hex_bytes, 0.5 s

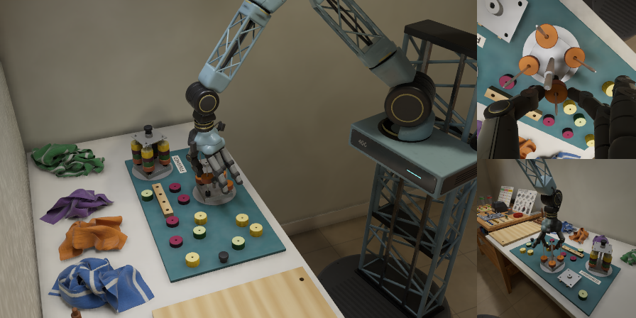R -103 986 1414, 2 100 -1, 81 -2 -59, 36, tips 0 -32 176, 30 106 171, 0 28 178, -30 95 176. Camera 1104, 0 55 84, 100 0 0

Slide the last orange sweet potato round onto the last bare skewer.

7FC7EFA11800800800BF68007AC80F8007F380D80087681C800800800
